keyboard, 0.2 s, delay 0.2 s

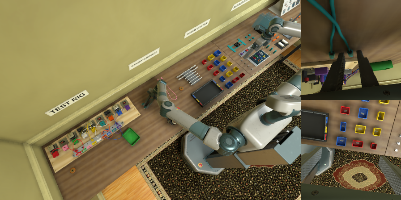R 799 950 820, 0 100 0, 81 0 59, 128. L -41 1333 520, -56 57 -60, 73 0 -68, 27. Base. Camera 1353, 0 92 40, 100 0 0

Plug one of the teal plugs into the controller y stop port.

L> r1 x27
